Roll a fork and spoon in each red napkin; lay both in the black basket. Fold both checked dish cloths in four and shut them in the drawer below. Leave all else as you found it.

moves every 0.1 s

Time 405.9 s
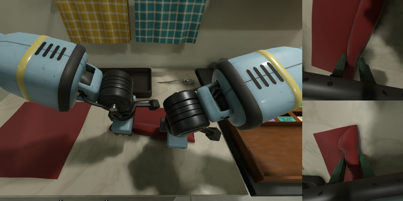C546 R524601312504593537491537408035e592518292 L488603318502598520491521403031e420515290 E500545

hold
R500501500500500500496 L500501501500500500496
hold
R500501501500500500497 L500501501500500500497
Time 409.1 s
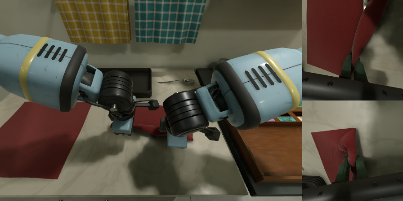C546 R524602313504593537491538408016e592519292 L488604319502598521491521403008e420515291 E500545

hold
hold
hold
hold
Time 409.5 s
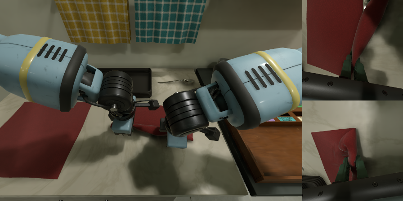C546 R524602313504593537491538408016e592519292 L488604319502598521491521403008e420515291 E500545

hold
R500500500495500501500 L500499500496500500500
R500499499490500501500 L500498499492500501500
R500498498488500501497 L500497498491500501500
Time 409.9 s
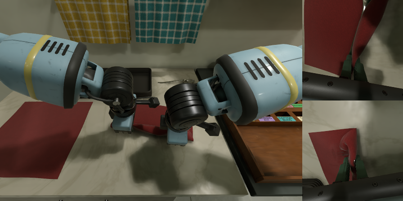C546 R524602313503596529491529405015e594519292 L488604318501599513490513401008e420516291 E500545

R499497498488500501497 L500497498491500501500
R499497498488500502497e503501499 L500497498491500501500
R500497498488500502500 L500498498490500501500e503503502
R500498498487500501497 L500498498488500501500
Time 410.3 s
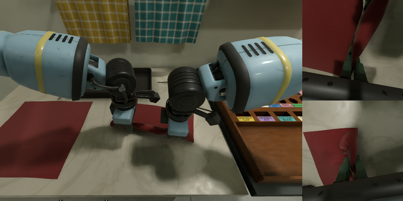C546 R524600312501599511490511401013e595520292 L488602317500600499490499400007e421518292 E500545

R500499498485500501500 L500498498486500501500
R500500498483500502497 L501499497485500501500
R500500498483499502500 L501499497485500501500
R500500497483499502497 L501499498485500501500
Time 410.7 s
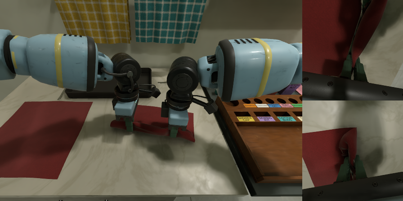C546 R524600311498599486491486401013e596526293 L488602316498597476491476403007e423523294 E500545

R499499497484500501500 L500499498486500502500
R500498497484500501500 L500498498486501502500
R500498497483500502500 L500498498485501501500
R500499499483499502500 L500499499485500501500
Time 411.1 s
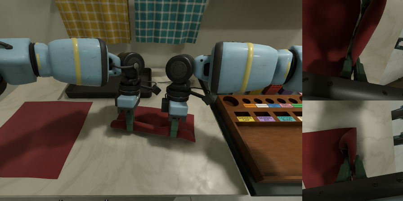C546 R524599310496592461491461408013e594532295 L488601315496589455491455411007e428529297 E500545

R500501500483499502500e489514505 L500500500485500502500
R500501500483500501500 L500501501486500502500
R500500500483500501500 L500500501486500502500
R500500500483499502500 L500500501485500502500
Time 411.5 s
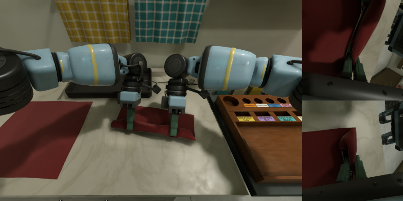C546 R524599310494579439492439421012e588539297 L488601316494577437492436423006e436537299 E500545

R500500500483499502500 L500500501485500501500
R500500501483500502500 L500500501485500501500
R500500501484500502500 L500500501487500502497
R500500500490500501497 L500501501492500502500
